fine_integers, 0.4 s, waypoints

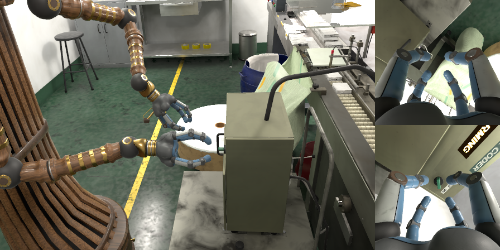R 741 -111 903, 100 1 -4, 4 -12 99, 66, tips 0 -42 178, 41 0 178, 0 43 178, -39 0 178. L 602 253 792, 66 -6 -75, -74 5 -67, 54, tips 0 37 179, 36 0 179, 0 -36 179, -37 0 179. Camera 829 -1032 1569, -14 85 -52, 99 12 -7
74061,-11095,90280,13183,11838,12829,6566,0,-4179,17827,4148,-7,17815,1,4347,17814,-3911,-5,17848,60188,25339,79157,-17384,18770,-7218,5384,0,3694,17885,3644,-1,17887,20,-3649,17855,-3662,0,17904

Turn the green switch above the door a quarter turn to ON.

67462,-11766,90655,14157,13487,11959,6993,0,-4454,17838,4425,-24,17833,9,4527,17908,-4449,17,17890,60165,25353,79162,-17389,18765,-7216,5378,0,3685,17959,3720,-1,17918,18,-3611,17854,-3693,0,17915
